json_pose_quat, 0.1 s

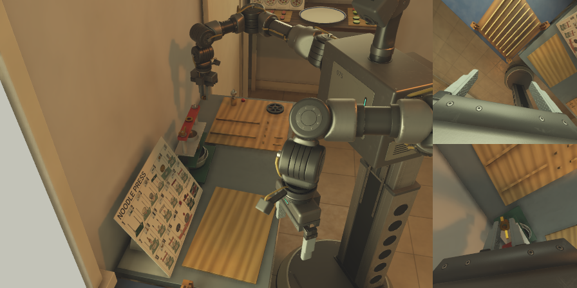R 433 -591 249, 0 0 -100, -68 73 -1, 20. L 517 390 472, 0 0 -100, 0 -100 0, 110. Base. Camera 831 888 1168, -22 -76 -61, -95 31 -4
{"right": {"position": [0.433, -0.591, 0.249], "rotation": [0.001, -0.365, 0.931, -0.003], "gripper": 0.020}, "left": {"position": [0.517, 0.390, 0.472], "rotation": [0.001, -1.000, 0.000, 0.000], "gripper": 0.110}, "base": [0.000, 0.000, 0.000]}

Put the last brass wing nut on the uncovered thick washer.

{"right": {"position": [0.466, -0.562, 0.273], "rotation": [0.001, -0.441, 0.897, -0.003], "gripper": 0.000}, "left": {"position": [0.517, 0.391, 0.471], "rotation": [0.000, -1.000, 0.000, 0.000]}}
